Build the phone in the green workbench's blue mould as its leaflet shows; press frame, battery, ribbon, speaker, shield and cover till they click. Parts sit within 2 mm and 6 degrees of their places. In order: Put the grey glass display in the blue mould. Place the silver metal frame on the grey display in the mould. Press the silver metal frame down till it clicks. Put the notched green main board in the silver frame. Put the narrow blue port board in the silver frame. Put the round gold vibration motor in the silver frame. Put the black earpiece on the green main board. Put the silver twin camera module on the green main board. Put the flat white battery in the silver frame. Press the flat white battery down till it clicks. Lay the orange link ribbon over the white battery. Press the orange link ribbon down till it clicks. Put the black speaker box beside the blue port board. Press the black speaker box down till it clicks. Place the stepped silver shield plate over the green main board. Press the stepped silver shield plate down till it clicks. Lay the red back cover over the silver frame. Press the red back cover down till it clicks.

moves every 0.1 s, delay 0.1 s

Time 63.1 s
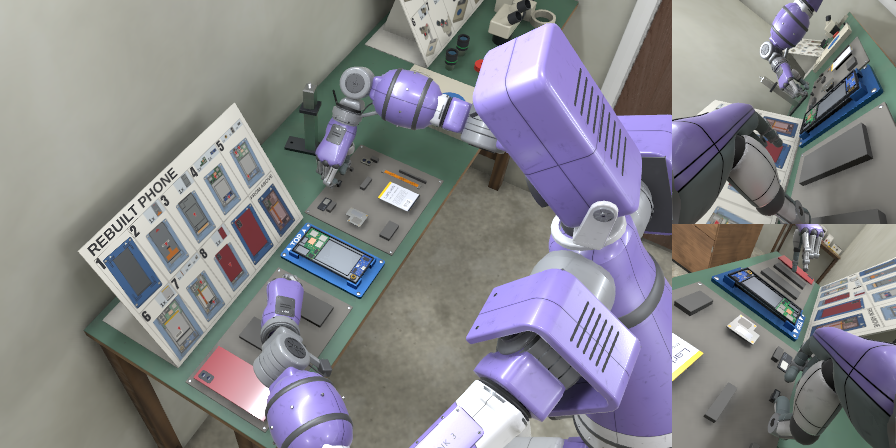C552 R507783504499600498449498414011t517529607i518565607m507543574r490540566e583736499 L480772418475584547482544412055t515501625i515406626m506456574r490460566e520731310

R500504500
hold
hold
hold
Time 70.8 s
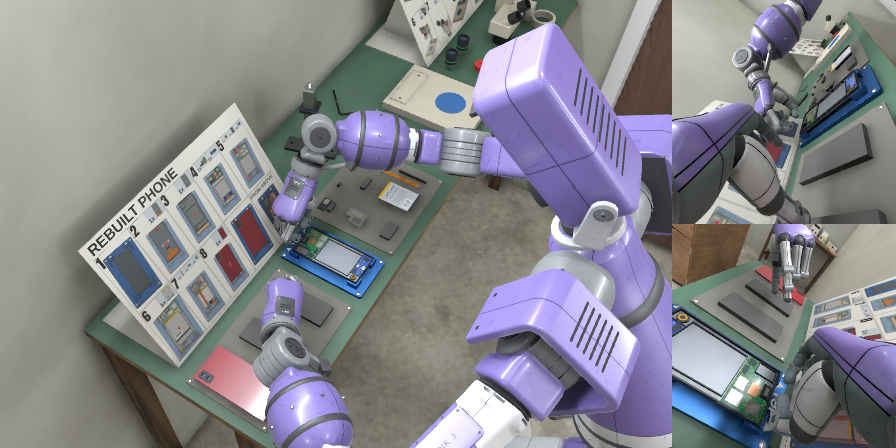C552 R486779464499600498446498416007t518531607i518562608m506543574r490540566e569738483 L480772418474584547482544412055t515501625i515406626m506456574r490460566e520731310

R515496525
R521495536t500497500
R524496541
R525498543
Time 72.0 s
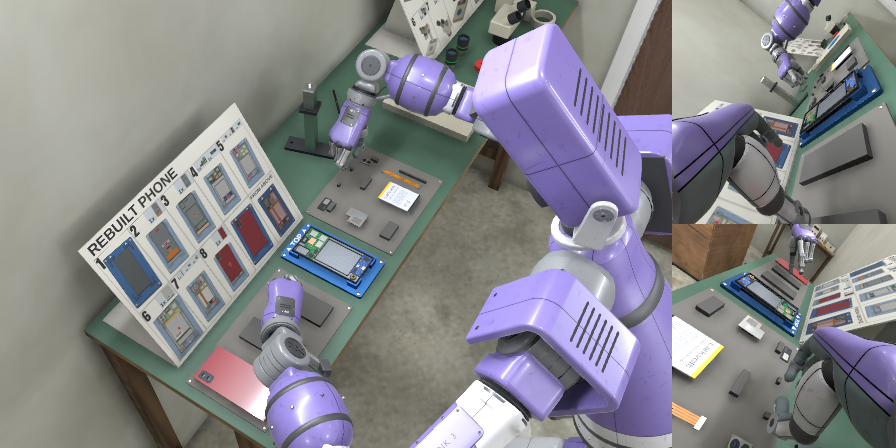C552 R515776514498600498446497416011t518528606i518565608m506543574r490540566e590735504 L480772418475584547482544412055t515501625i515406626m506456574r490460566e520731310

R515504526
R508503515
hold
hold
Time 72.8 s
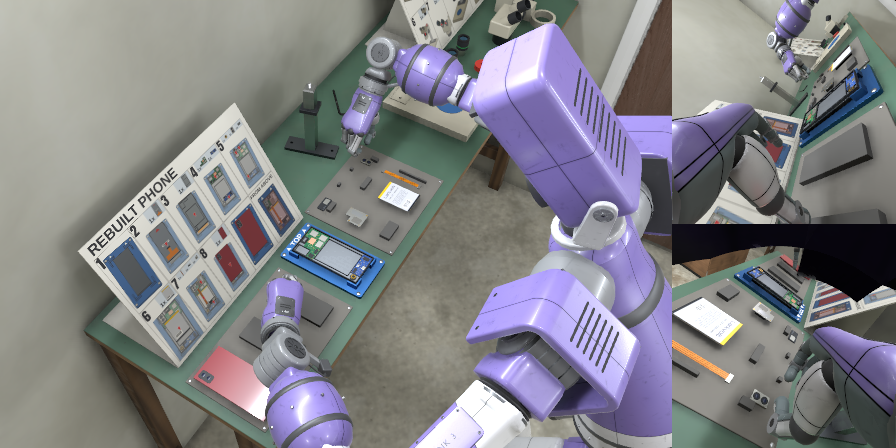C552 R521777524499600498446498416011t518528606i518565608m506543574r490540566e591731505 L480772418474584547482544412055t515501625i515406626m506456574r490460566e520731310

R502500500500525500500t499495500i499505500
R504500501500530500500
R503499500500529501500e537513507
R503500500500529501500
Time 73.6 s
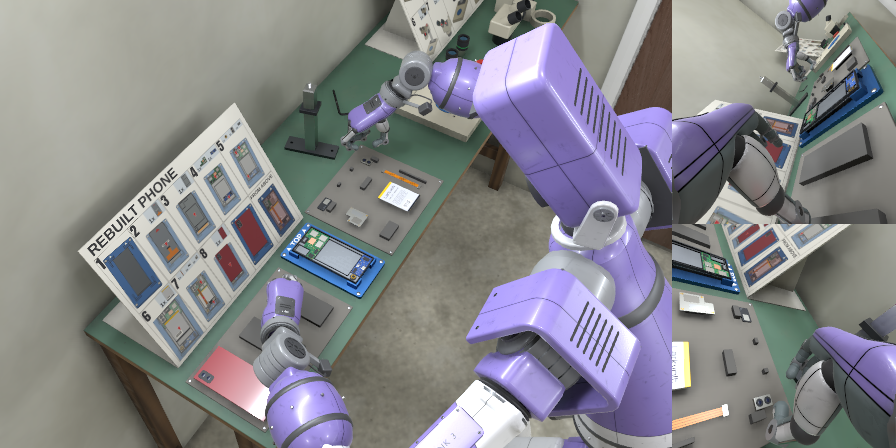C552 R523777524498600500402498479019t517523606i517570608m506543574r490540566e615741510 L480772418475584547482544412055t515501625i515406626m506456574r490460566e520731310

R503500500499530500500
R502500500499529500500
R502501500500529500500
R502501500500529500500
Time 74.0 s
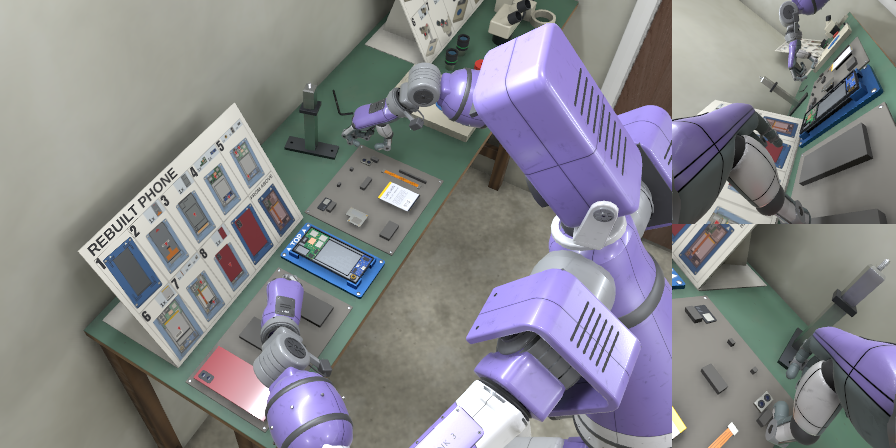C552 R524777524498600501404498529019t517523606i517570608m506543574r490540566e621744509 L480772418475584547482544412055t515501625i515406626m506456574r490460566e520731310

R502501500500528500500
R501500501500518500500
hold
hold
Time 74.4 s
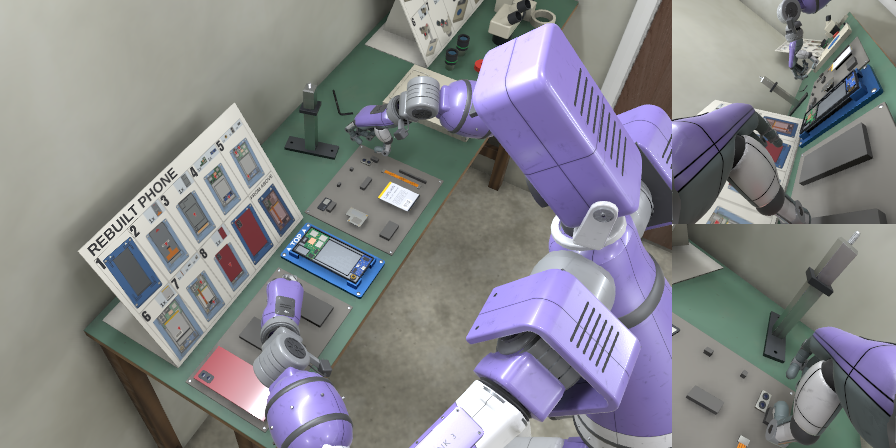C552 R525777524498600501415497553019t517523606i517570608m506543574r490540566e620746507 L480772418475584547482544412055t515501625i515406626m506456574r490460566e520731310

hold
R499507498
R498513496
R499518496
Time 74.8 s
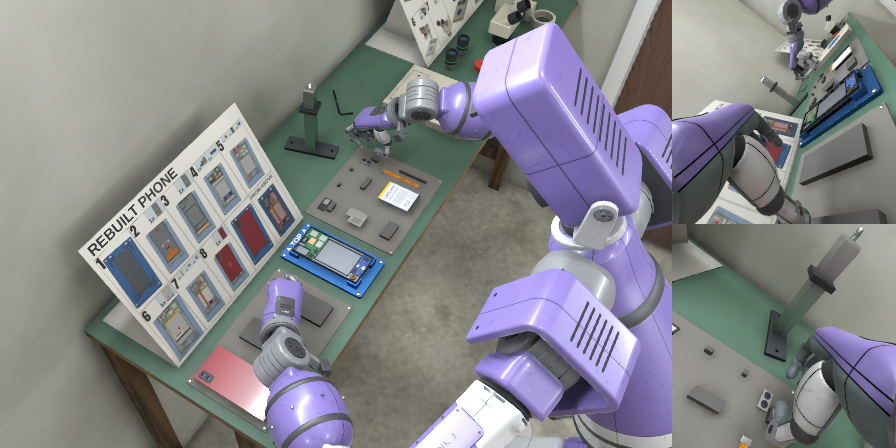C552 R524780523498600501415498553019t517523606i517570608m506543574r490540566e620748507 L480772418474584547482544412055t515501625i515406626m506456574r490460566e520731310

R499519497
R499516498
R500512499
R500506500
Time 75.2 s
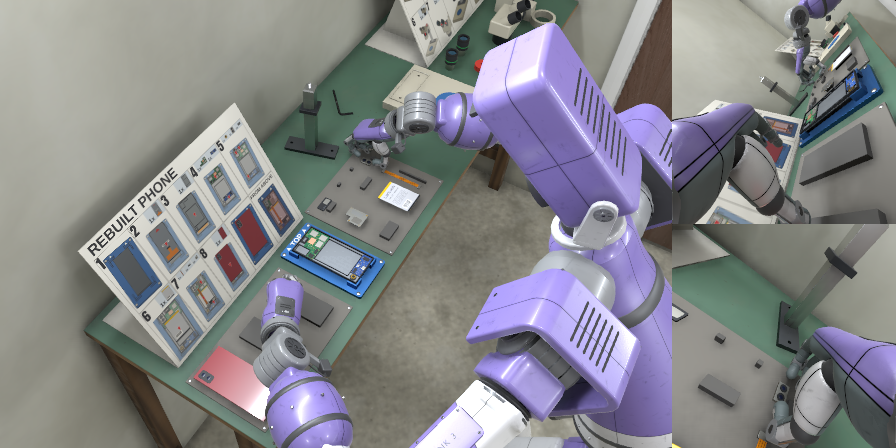C552 R524786522498600501415498553019t517523606i517570608m506543574r490540566e620750505 L480772418474584547482544412055t515501625i515406626m506456574r490460566e520731310

hold
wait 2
Rt500505500i500495500
hold
Ri501495500
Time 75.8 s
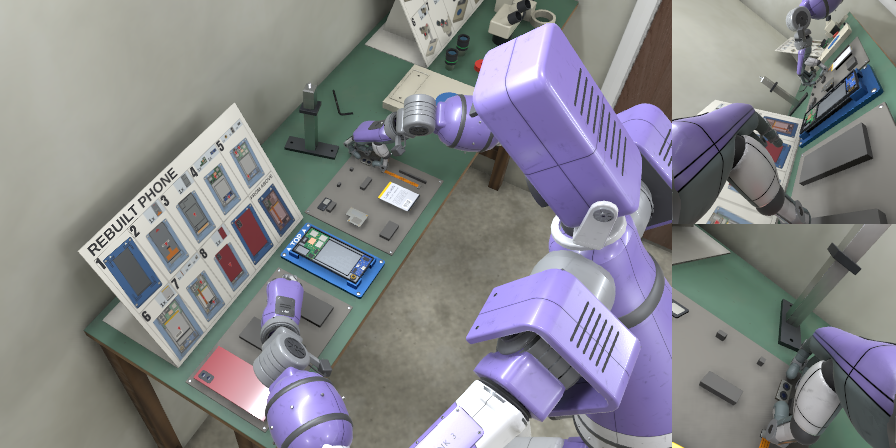C552 R524787522498600501415497553016t517525606i517568608m506543574r490540566e620750505 L480772418474584547482544412055t515501625i515406626m506456574r490460566e520731310

Ri501495500
Ri501495500
Rt500502500i500495500
Rt500500499i500499499m500500499r500500499
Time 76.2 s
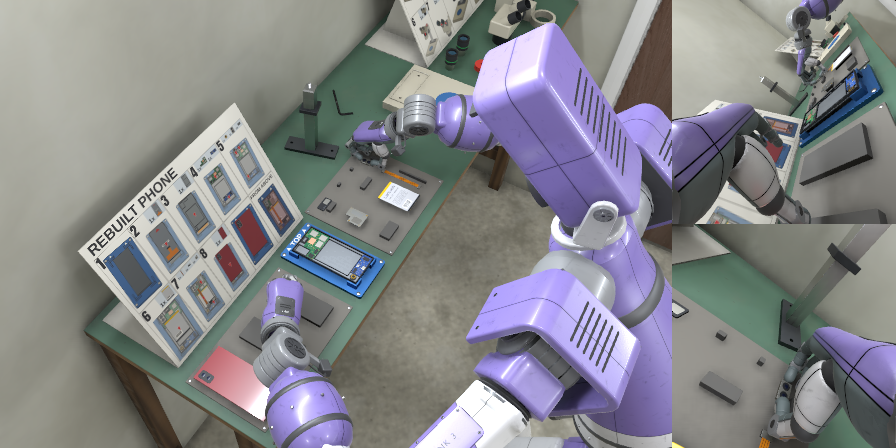C552 R524787522498600502415497553011t517528607i518564608m506543574r490540566e620750505 L480772418474584547482544412055t515501625i515406626m506456574r490460566e520731310

Rm501500497r500500497
Rt501502498i501497498
Rt501503499m500500497r500500497
Ri500496499m500500497r500501498
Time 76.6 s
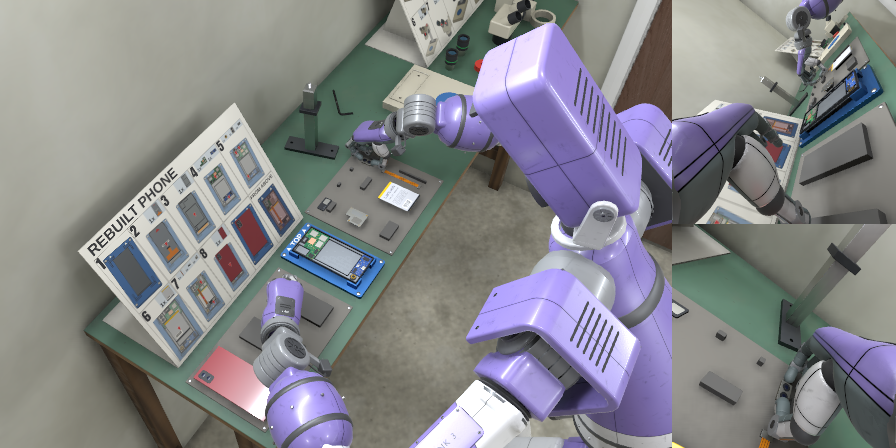C552 R524787522498600501415498553011t517528606i518564608m507543572r490540563e620750505 L480772418474584547482544412055t515501625i515406626m506456574r490460566e520731310

Rr500501498
Rm500501498
R500499500r500500499
R500497500
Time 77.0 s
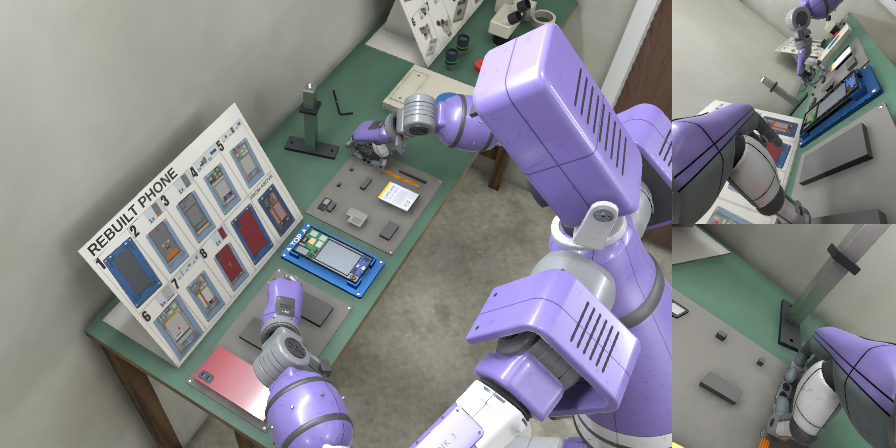C552 R524787522498600501415497553011t518528607i518564608m506543569r490541561e620750505 L480772418474584547482544412055t515501625i515406626m506456574r490460566e520731310

R499493500
R499488499
R495486492
R490486481
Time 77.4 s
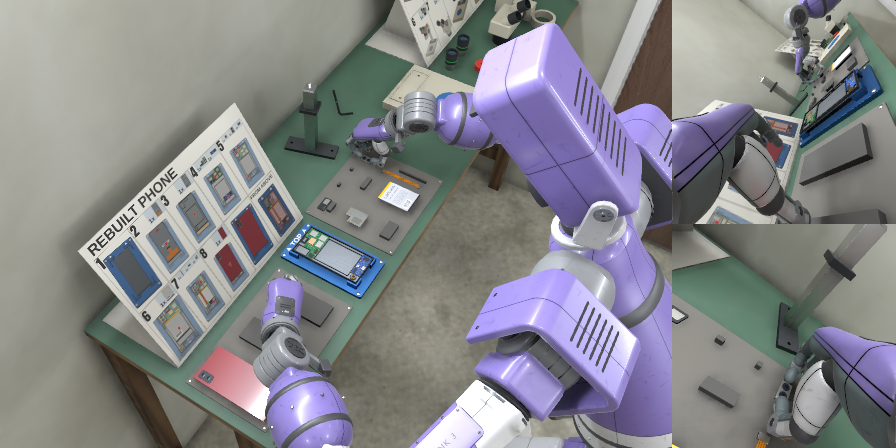C552 R524784522498600502415497553011t518528607i518564608m506544568r490541561e619749505 L480772418474584547482544412055t515501625i515406626m506456574r490460566e520731310

R484489469
R479493462
R477496458
R476498455
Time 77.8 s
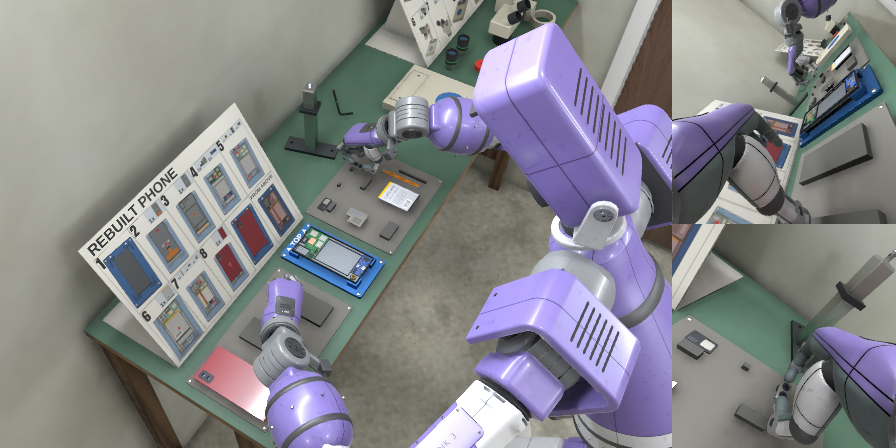C552 R517780510498600501415497553011t518528607i518564608m506544568r490541561e612751503 L480772418474584547482544412055t515501625i515406626m506456574r490460566e520731310

R476498455e469506484
R476499455t499502499e469504483
R476500456
R477501455
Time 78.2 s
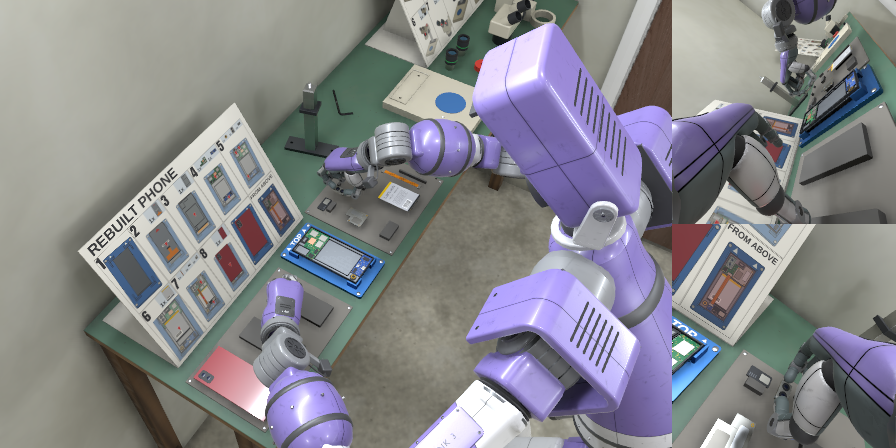C552 R506779488498600502415497553011t518528607i518564608m506544568r490541561e595755493 L480772418474584547482544412055t515501625i515406626m506456574r490460566e520731310

R477501455
R476501454
R477501458
R479502462e475497477
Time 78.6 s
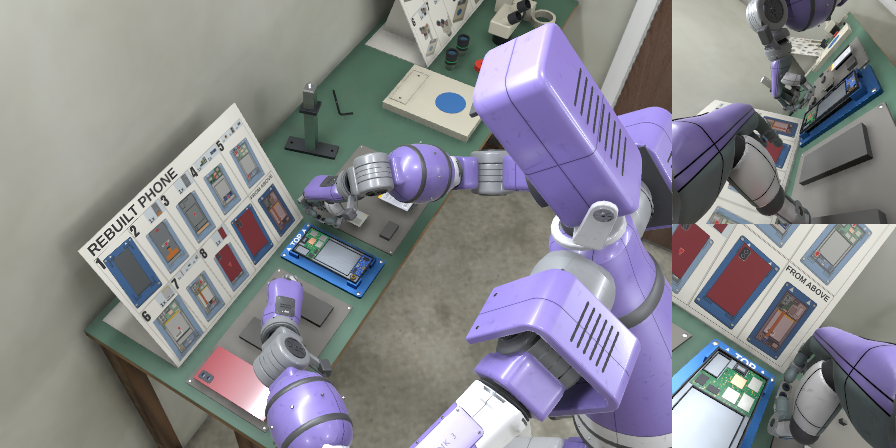C552 R497779471498600501415498553011t517528607i518564608m506544568r490541561e585756485 L480772418474584547482544412055t515501625i515406626m506456574r490460566e520731310

R484504469
R488505478
R493505487
R497502494
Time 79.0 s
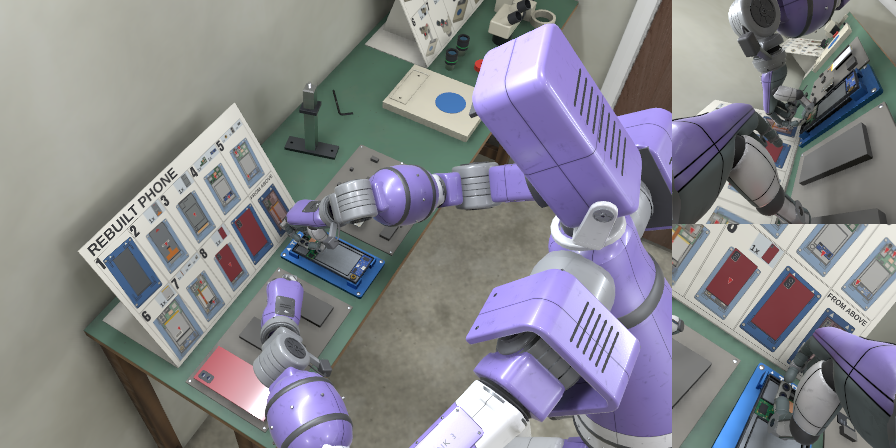C552 R489781457498600502415498553011t517528607i518564608m506544568r490541561e576755475 L480772418474584547482544412055t515501625i515406626m506456574r490460566e520731310

hold
hold
R501502501498498501500
R501504501497497502500
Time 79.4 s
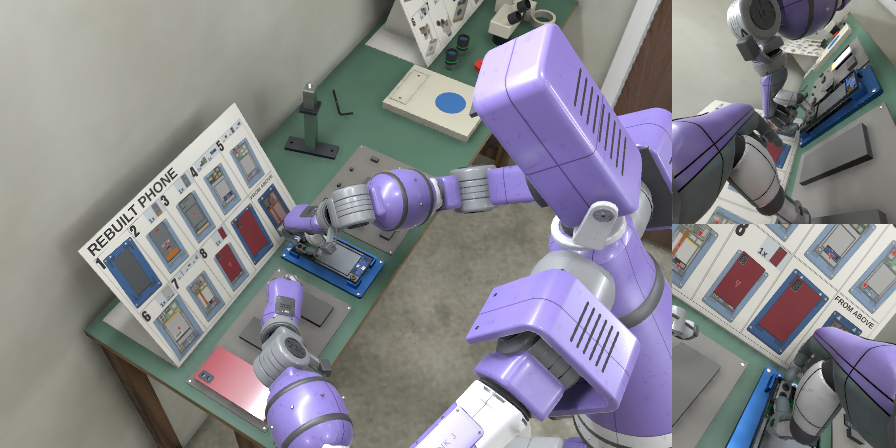C552 R488781456498600501415497553011t517528607i518564608m506544568r490541561e577756475 L480772418474584547482544412055t515501625i515406626m506456574r490460566e520731310

hold
hold
hold
R499499500
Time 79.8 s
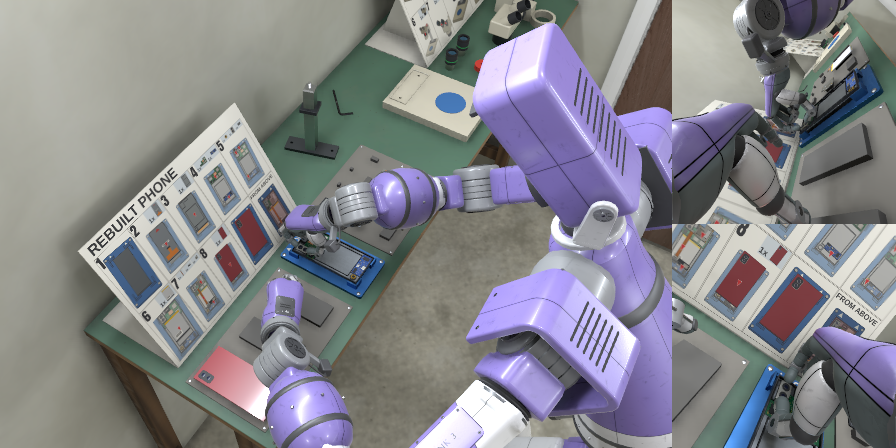C552 R489782456496600499414497551011t517528607i518564608m506544568r490541561e578756476 L480772418475584547482544412055t515501625i515406626m506456574r490460566e520731310

R499498500499500500500
R499499500
R500501500
R500502500
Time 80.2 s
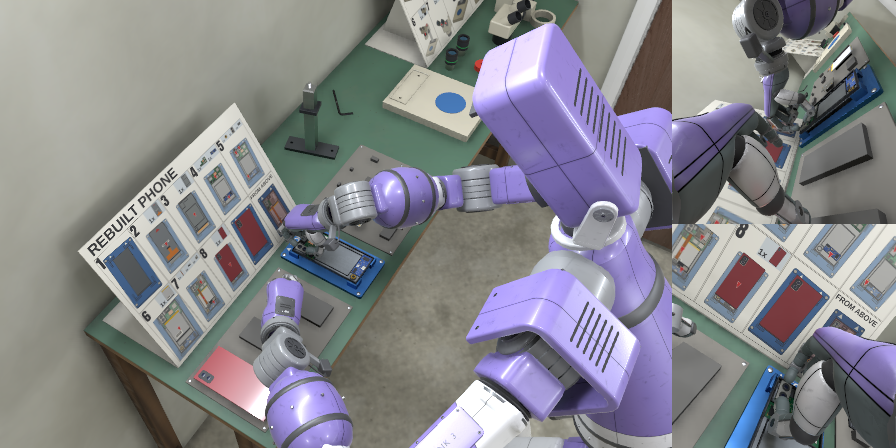C552 R488782456496600498414498551011t517528607i518564608m506544568r490541561e578756475 L480772418474584547482544412055t515501625i515406626m506456574r490460566e520731310

hold
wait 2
Rt499501499i500498499
Rt500499500i500499500
Ri500501500
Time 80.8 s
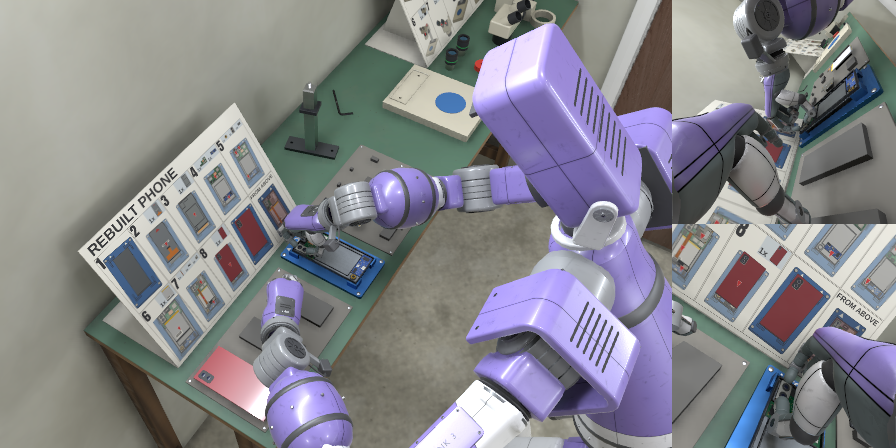C552 R488782456496600498414498551011t517528607i518564608m506544568r490541561e578756475 L480772418474584547482544412055t515501625i515406626m506456574r490460566e520731310

Rt500498500i500502500
Rt500497500i500503500
Ri500503500
hold
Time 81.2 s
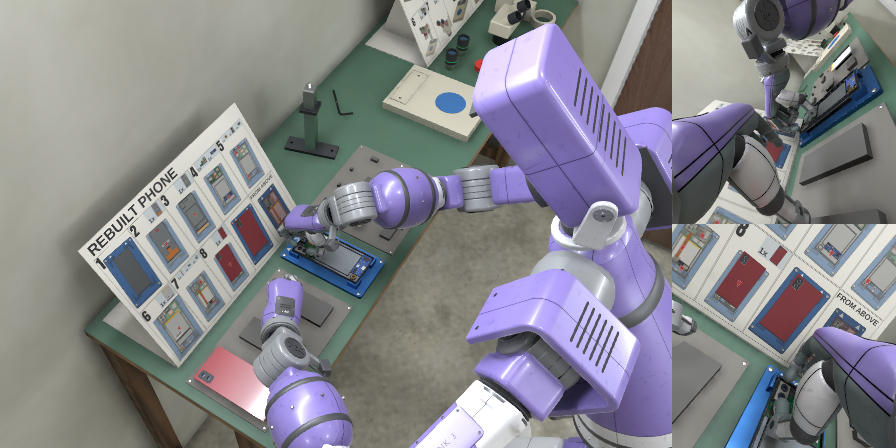C552 R488782456496600498414498551015t517526607i518566608m506544568r490541561e578756475 L480772418474584547482544412055t515501625i515406626m506456574r490460566e520731310

hold
R500498500
R500494501i499501500
R502491503m500500502r500500502
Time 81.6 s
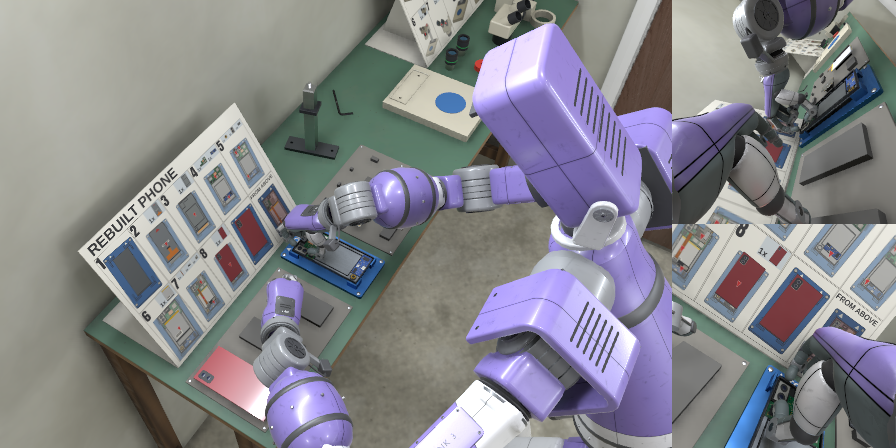C552 R488782456496600498414498551016t517525607i518567608m506544568r490541561e578756475 L480772418474584547482544412055t515501625i515406626m506456574r490460566e520731310

R505492508t500501500m500500504r500499503
R505495509m500500504r500499504
Rm500500504
Rr500500502
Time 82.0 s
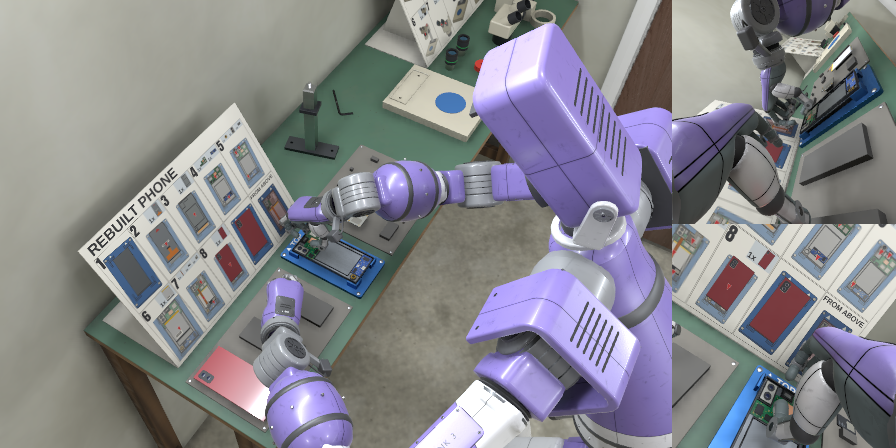C552 R490779459496600498414498551016t517525607i517568608m506544572r490540564e578756477 L480772418474584547482544412055t515501625i515406626m506456574r490460566e520731310

hold
hold
R508492505t499495499i499505499
R516485511t499489501i499511500
R526487518501500499500t497485509i498515509
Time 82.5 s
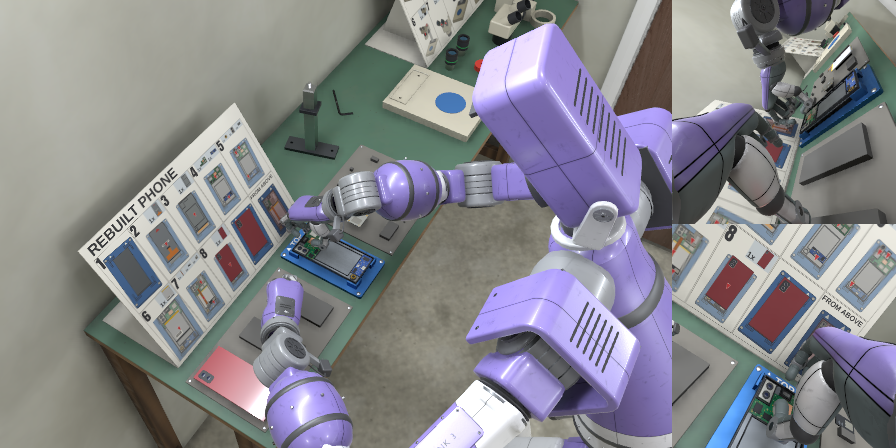C552 R492776460496600498414497551019t517523606i517571608m506544574r490540566e581756480 L480772418475584547482544412055t515501625i515406626m506456574r490460566e520731310

R534492523t498485514i498517517e526502524
R538496526t499482515i499517515e533503526
R540497528500501499500t502486510i501510508e536503524
R540498527t501490504i501507502e537501522
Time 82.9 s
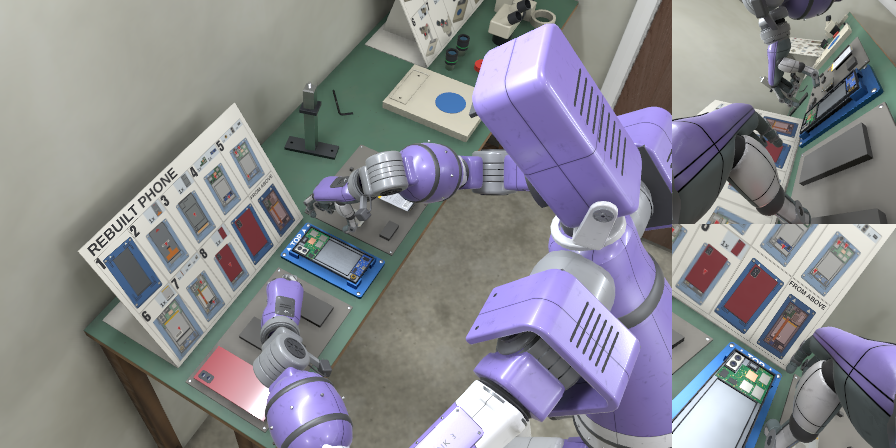C552 R505773469496600499414497551047t515506620i514591624m506544574r490540566e590756488 L480772418475584547482544412055t515501625i515406626m506456574r490460566e520731310

R540498527501501499500t499496500
R539499527t499498500
R539500526t499499500
R538500526501500499500
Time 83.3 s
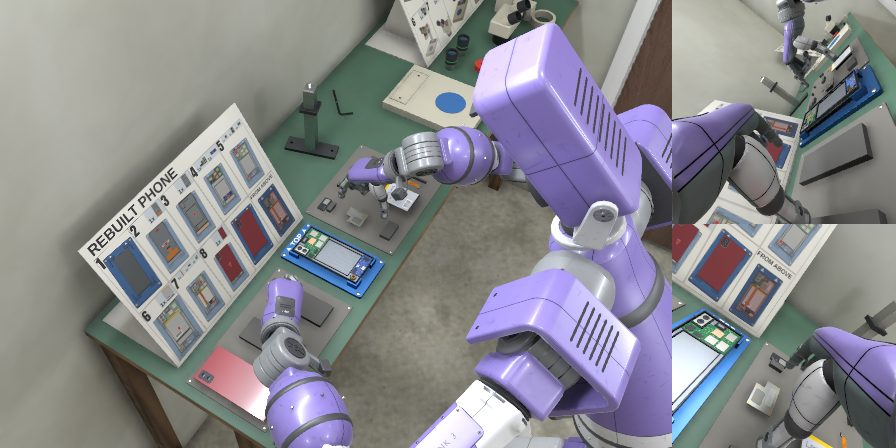C552 R524772482497600500415497552061t515496624i515598626m506544574r490540566e612756499 L480772418475584547482544412055t515501625i515406626m506456574r490460566e520731310

R535500524501501499500
R529502520
R522504515500500499500
R512503509
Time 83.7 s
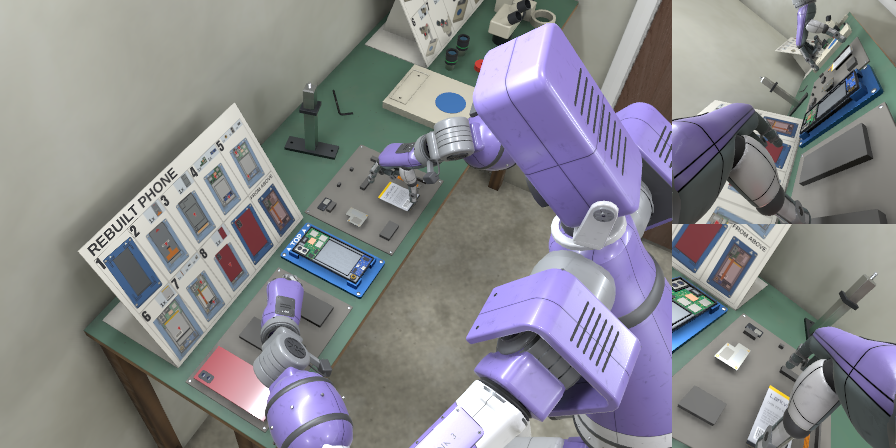C552 R539773492498600501415498553061t515496625i515598626m506544574r490540566e628753503 L480772418475584547482544412055t515501625i515406626m506456574r490460566e520731310

R504501503
R500500500
hold
R500502500
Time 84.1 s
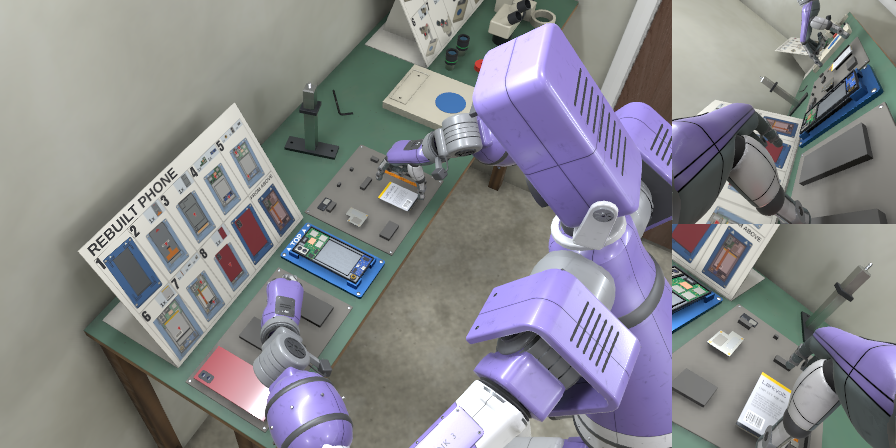C552 R541774493498600501415498552061t515496625i515598626m506544574r490540566e630752504 L480772418475584547482544412055t515501625i515406626m506456574r490460566e520731310

R500510501
R500518501500501500500e506502498
R501520500
R500517500
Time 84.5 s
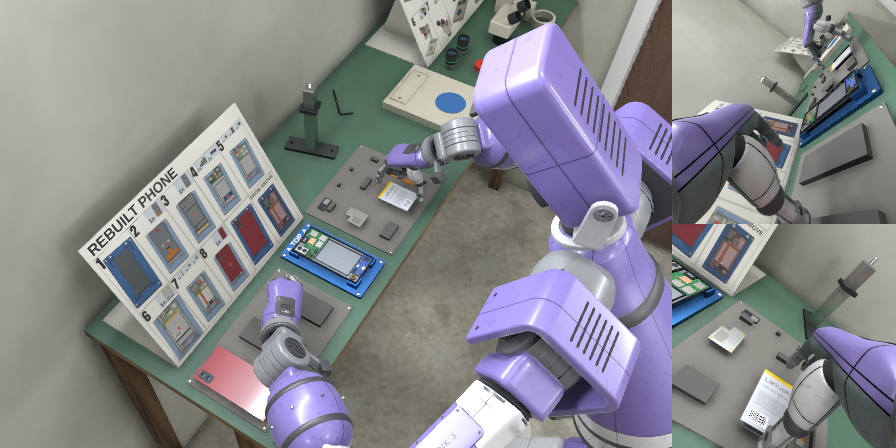C552 R541778493498600501415498553061t515496625i515598626m506544574r490540566e631753503 L480772418474584547482544412055t515501625i515406626m506456574r490460566e520731310

R500510500
hold
hold
hold
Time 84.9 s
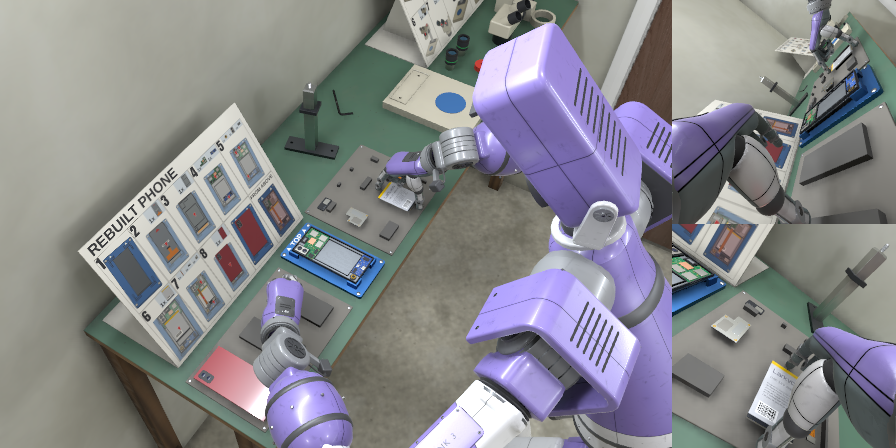C552 R541782493498600501415498553057t515498625i515596626m506544574r490540566e633754502 L480772418474584547482544412055t515501625i515406626m506456574r490460566e520731310

Rt501504500i500496500
hold
Rt500504500i500496500
Rt500504500i500497500
Rt500504500i500496500
Rt500504499i500497499
Ri500499500
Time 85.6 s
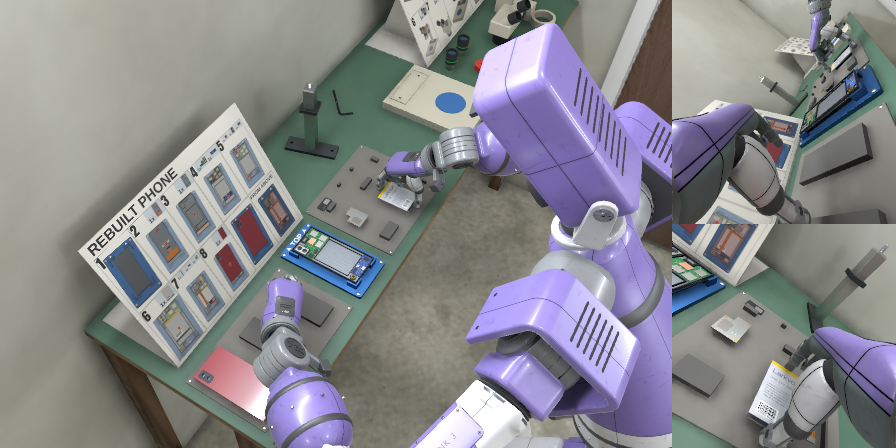C552 R541782493498600501415498553052t515501625i515592626m506544574r490540566e633754502 L480772418474584547482544412055t515501625i515406626m506456574r490460566e520731310

Rt500505501i500496501m500500498r500500498
Ri500495501m500500497r500500497
Rt500507501i500492501m500500497
Rm500500497r500500497
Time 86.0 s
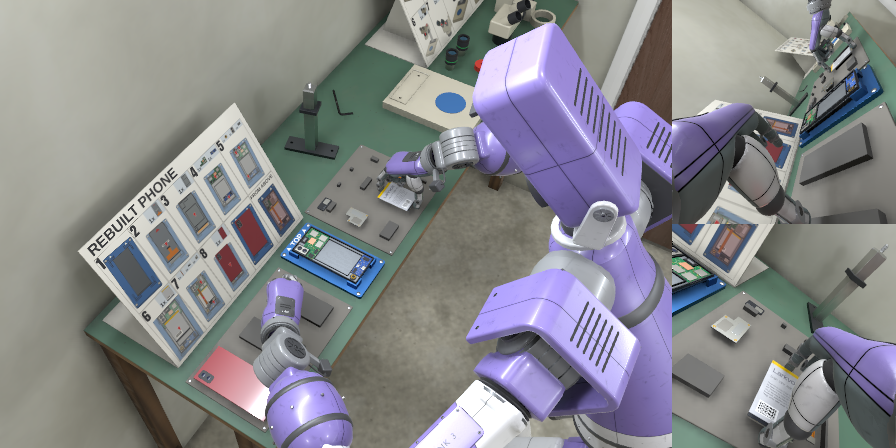C552 R541782493498600501415498553051t515503625i515592626m506544571r490540563e633754502 L480772418474584547482544412055t515501625i515406626m506456574r490460566e520731310

Ri500493500m500500497r500500497
Rm500500497
R500499500m500500497r500501498
R500497500
R499493499
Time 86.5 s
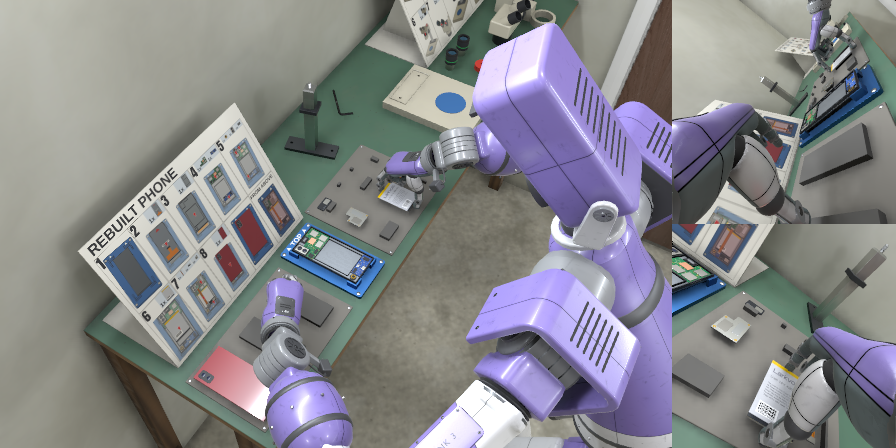C552 R541782493498600501415498553051t515502625i515591625m506544568r490540560e633754502 L480772418474584547482544412055t515501625i515406626m506456574r490460566e520731310

R497489496
R492489490
R485491482
R478493473
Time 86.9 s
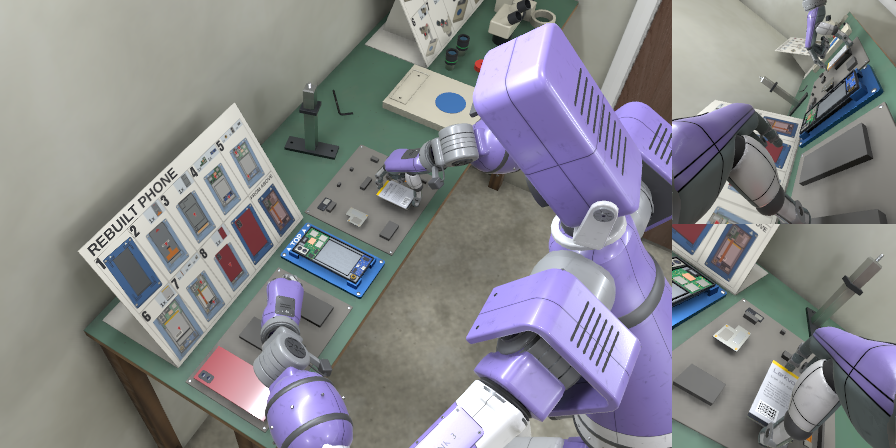C552 R539778491498600501415498553051t515502625i515591625m506544567r490541559e629754502 L480772418474584547482544412055t515501625i515406626m506456574r490460566e520731310

R472495466
R469497462
R469498461
R469499461e456504478
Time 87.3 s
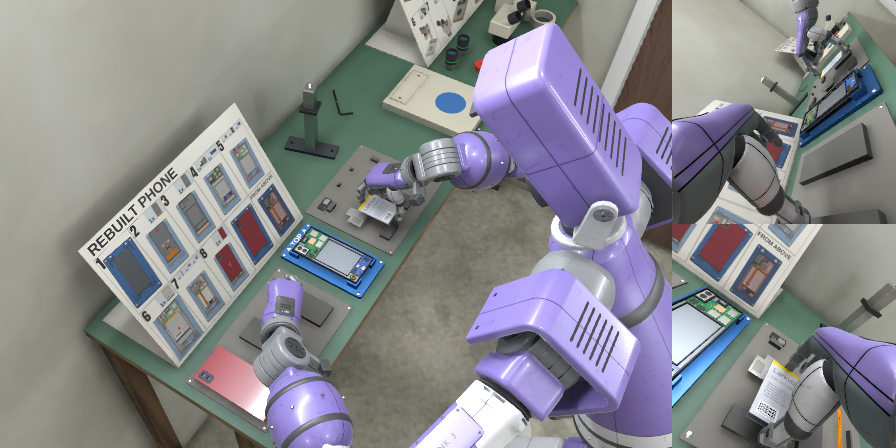C552 R528776478498600501415498553051t515502625i515591625m506544567r490541559e611760495 L480772418474584547482544412055t515501625i515406626m506456574r490460566e520731310

R468499460e457501476
R470499462e461500475
R474500467500500500500
R478502473
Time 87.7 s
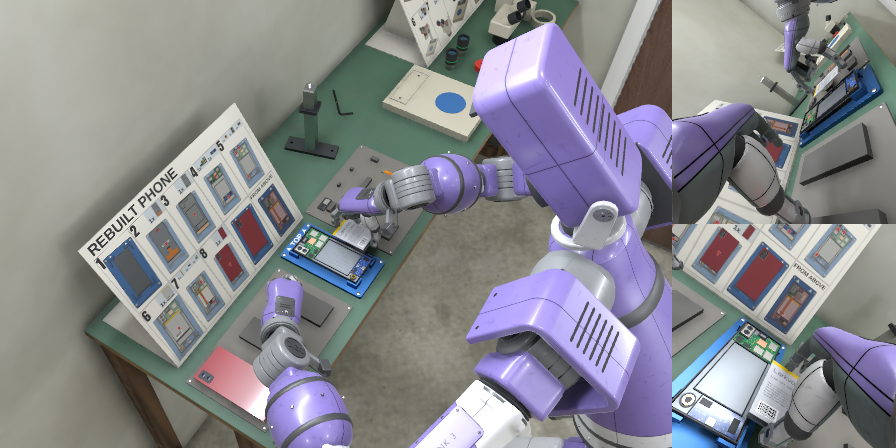C552 R514776461499600501415498553051t515502625i515591625m506544567r490541559e593761485 L480772418474584547482544412055t515501625i515406626m506456574r490460566e520731310

R484504480
R491504488
R497502495
hold
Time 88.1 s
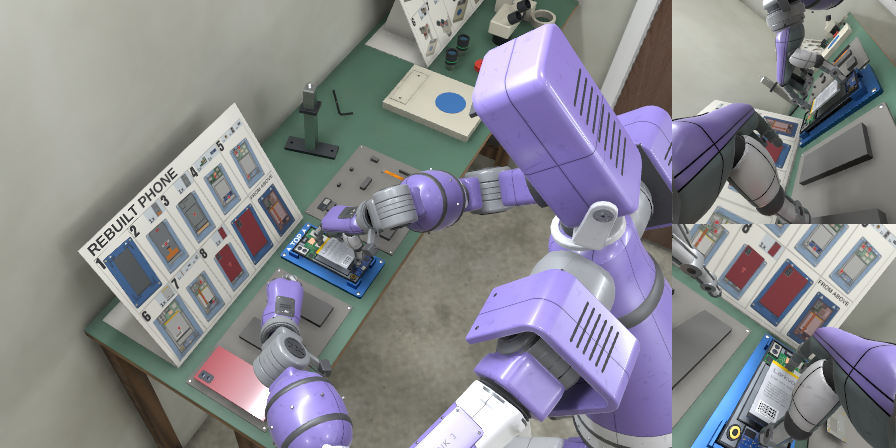C552 R507777451499600501415498553051t515502625i515591625m506544567r490541559e585761478 L480772418474584547482544412055t515501625i515406626m506456574r490460566e520731310

hold
hold
R500500501496500503500
R501501501493500505500
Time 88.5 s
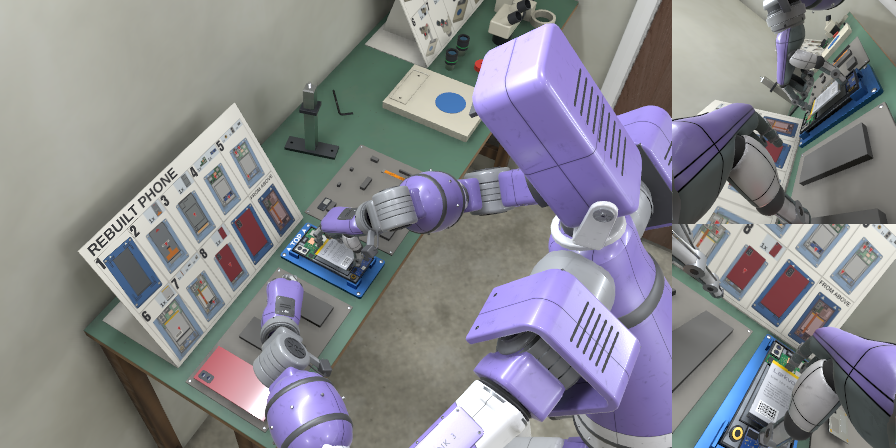C552 R507777451497600499415498553051t515502625i515591625m506544567r490541559e586761478 L480772418474584547482544412055t515501625i515406626m506456574r490460566e520731310

R502503502492500505500
R501503501492499505500
R500501501494500503500
R500500500
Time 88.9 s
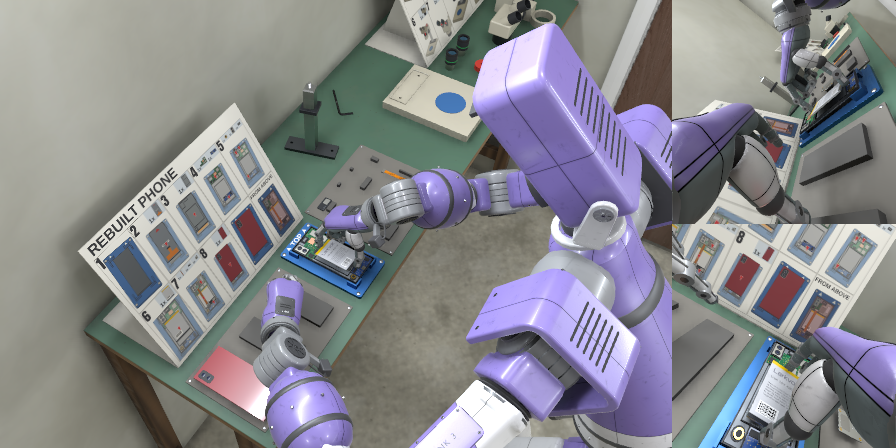C552 R507778452491599488415498553051t515502625i515591625m506544567r490541559e591764479 L480772418475584547482544412055t515501625i515406626m506456574r490460566e520731310

hold
hold
Rt499505500i500495500
Rt500502500i500498500
Rt500499500i500501500
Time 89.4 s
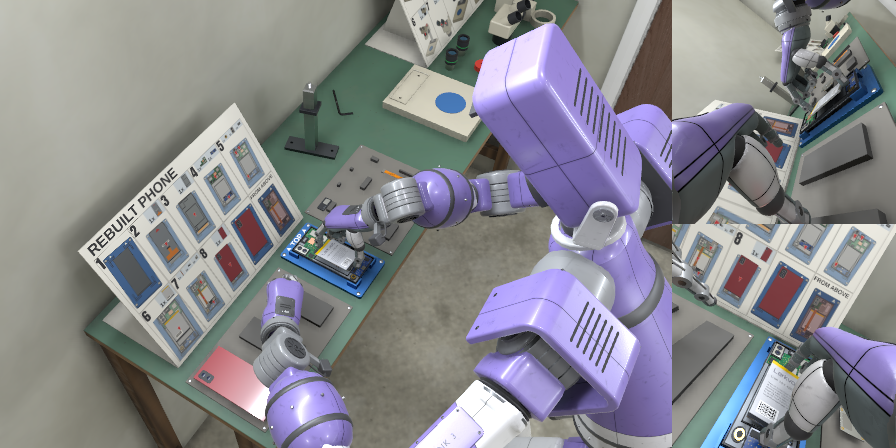C552 R507778451491599488415499553051t515502624i515592625m506544567r490541559e591764479 L480772418475584547482544412055t515501625i515406626m506456574r490460566e520731310

Ri500501500
Rt500498500i500502500
Rt500498500i500502500
Rt500496500i500505500m500500501r500500501
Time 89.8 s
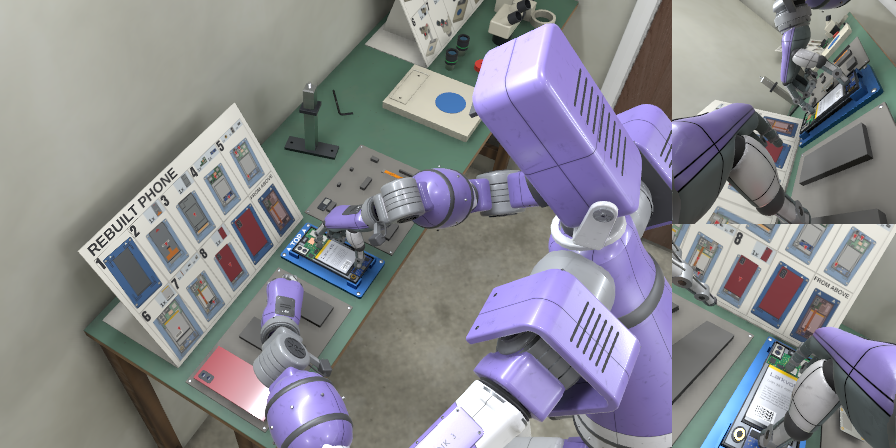C552 R507778451490599488415499553055t515500624i515594625m506544567r490541559e591764479 L480772418474584547482544412055t515501625i515406626m506456574r490460566e520731310

Ri500504500m500500504r500499504
Ri500502500m500500506r500499505
Rr500499504
Rm500500504r500500503
R500497500
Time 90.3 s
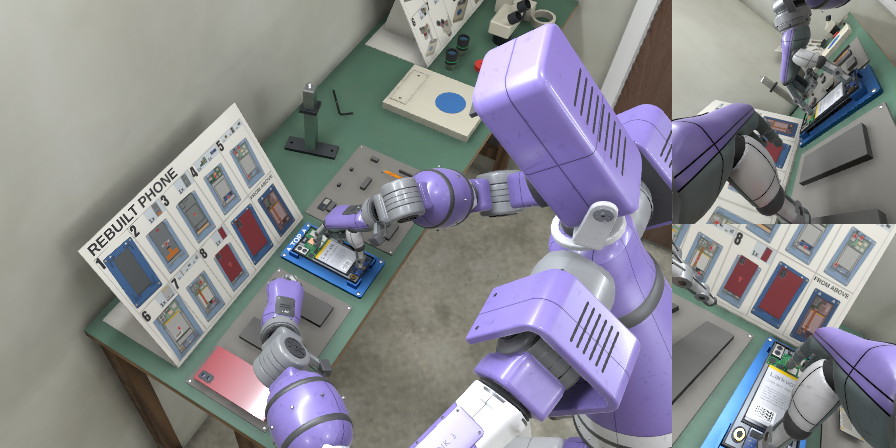C552 R507778451491599488415499553059t515497624i515598625m506544572r490540564e591764479 L480772418474584547482544412055t515501625i515406626m506456574r490460566e520731310

R500495500
R500492500
R500491500
hold
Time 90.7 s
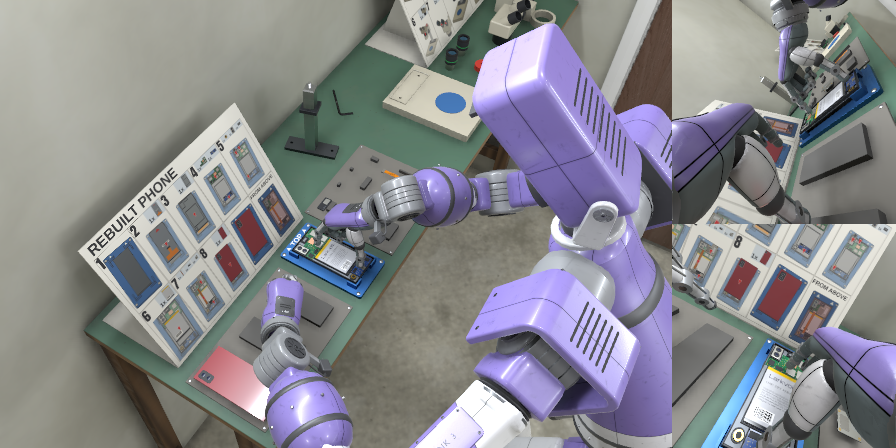C552 R507776451491599488415499553059t515497624i515597625m506544574r490540566e591764479 L480772418474584547482544412055t515501625i515406626m506456574r490460566e520731310

hold
hold
hold
R505500497502500498500
R511500493503499495500
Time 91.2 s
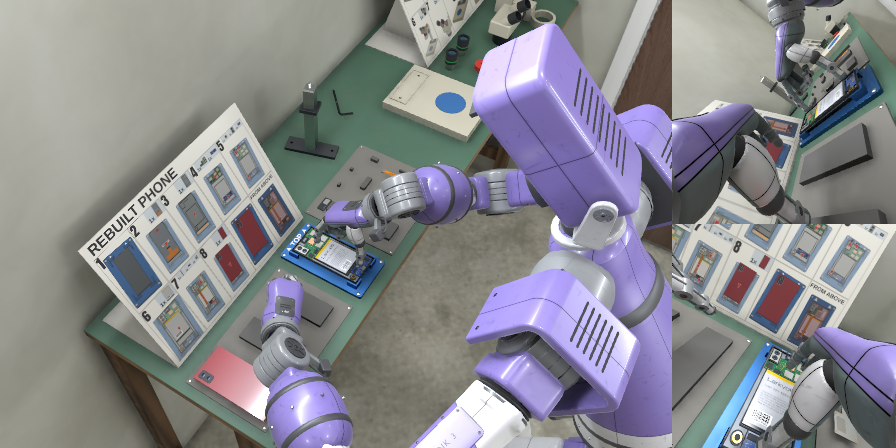C552 R507775451490599488415499553059t515497624i515597625m506544574r490540566e590763479 L480772418474584547482544412055t515501625i515406626m506456574r490460566e520731310

R515500489504499493500e493496499
R517501486505500492500e491492502
R516501488505500492500e490490503
R512501491503500494500e492493501
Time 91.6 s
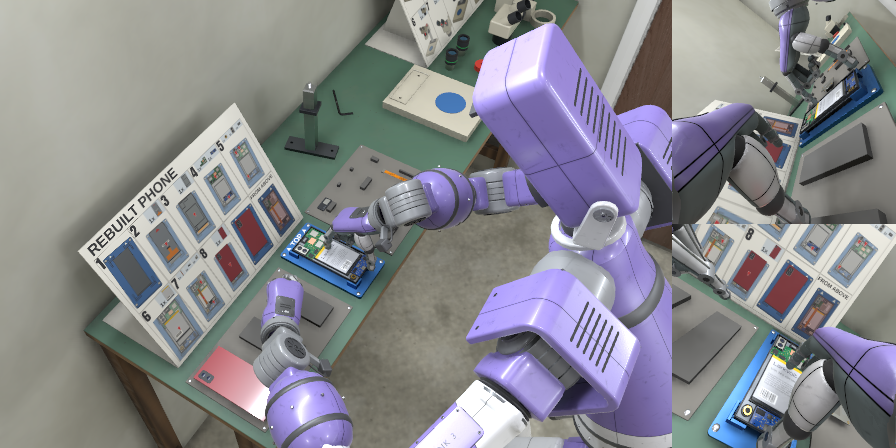C552 R513775447500600494415503553059t515497624i515597625m506544574r490540566e587762479 L480772418474584547482544412055t515501625i515406626m506456574r490460566e520731310

R507504495502500496500
R503507498
R500508499
R500508500
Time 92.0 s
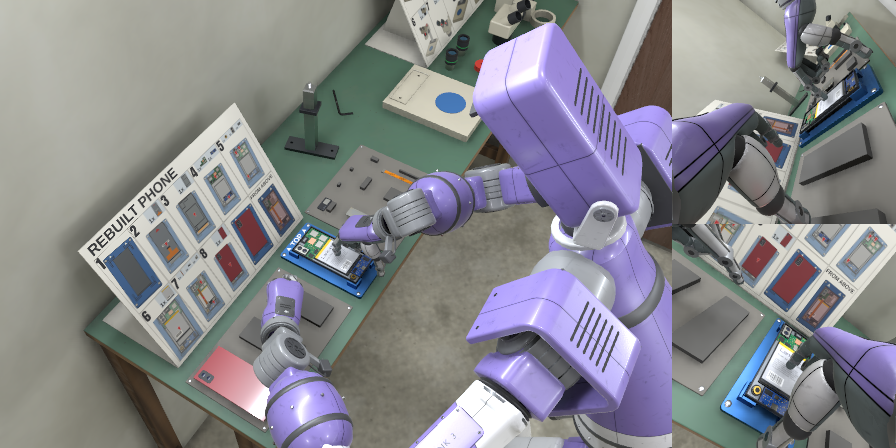C552 R517777445506600497416506553059t515497624i515597625m506544574r490540566e586760479 L480772418475584547482544412055t515501625i515406626m506456574r490460566e520731310

R500509500
R500512501
R500513501
R500513501i502500501
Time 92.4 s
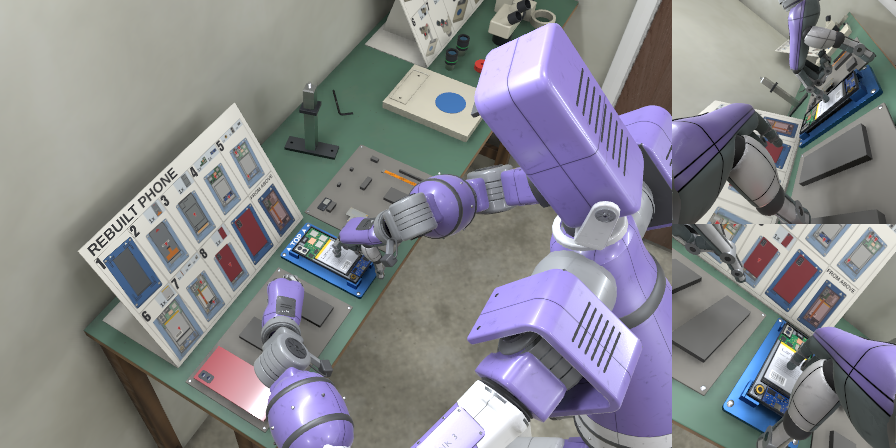C552 R517778445503600498415503553059t515497624i513597625m506544574r490540566e587761479 L480772418474584547482544412055t515501625i515406626m506456574r490460566e520731310

Ri503501501
Ri504501501
R500507502
R500502502
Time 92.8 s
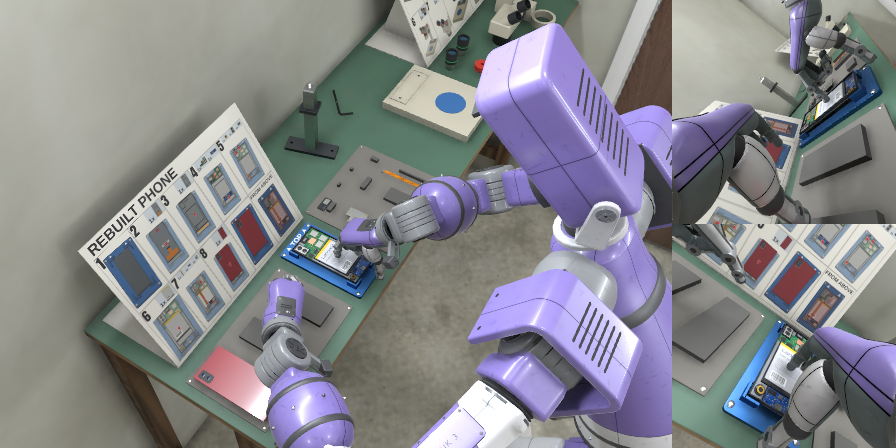C552 R517778445501600499415502553059t515497624i513596626m506544574r490540566e587761479 L480772418474584547482544412055t515501625i515406626m506456574r490460566e520731310

R499495501i504501500
R500490501498499497500
R502488504i500501500
R505491506i498500500
